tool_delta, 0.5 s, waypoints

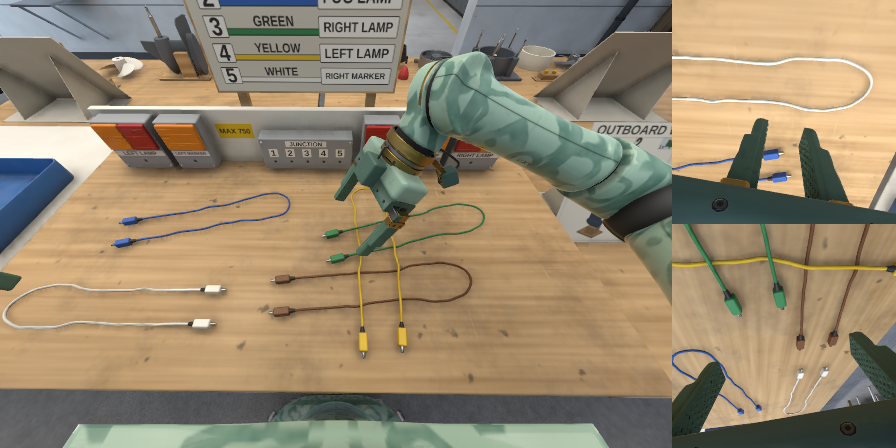R 28 307 239, -48 86 -16, 28 -2 -96, 110. L -470 302 131, 3 99 15, -98 0 19, 29. Base. Head 0 53. Camera 428, 0 80 60, 100 0 0

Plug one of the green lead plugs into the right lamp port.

R493499505500501495500 L500500500 B500500500
